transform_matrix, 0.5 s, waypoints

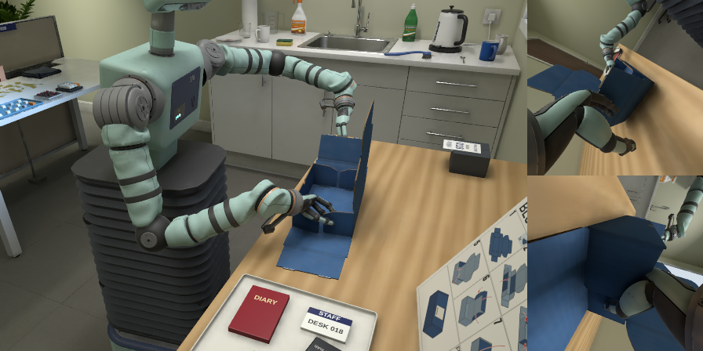R 550 -126 44, 84 -1 -55, 7 99 9, 0, tips 13 31 104, 17 41 105, 3 44 105. L 546 229 105, 26 -18 -95, 1 98 -19, 53, tips 13 -7 105, 18 -72 105, 4 -72 105. Base. Camera 615 -1030 658, -23 85 -48, 97 26 -1
right matrix: -0.541 0.067 0.838 0.550 0.109 0.994 -0.009 -0.126 -0.834 0.087 -0.545 0.044; gripper: 0.000; thumb: 0.013 0.031 0.104; index: 0.017 0.041 0.105; middle: 0.003 0.044 0.105
left matrix: -0.967 0.005 0.255 0.546 -0.043 0.982 -0.185 0.229 -0.252 -0.190 -0.949 0.105; gripper: 0.053; thumb: 0.013 -0.007 0.105; index: 0.018 -0.072 0.105; middle: 0.004 -0.072 0.105
base: 0.000 0.000 0.000

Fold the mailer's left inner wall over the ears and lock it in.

right matrix: -0.530 0.066 0.845 0.551 0.108 0.994 -0.010 -0.127 -0.841 0.086 -0.534 0.041; thumb: 0.019 0.045 0.099; index: 0.016 0.035 0.102; middle: 0.003 0.042 0.103
left matrix: -0.952 0.043 0.303 0.542 -0.044 0.961 -0.273 0.149 -0.303 -0.274 -0.913 0.112
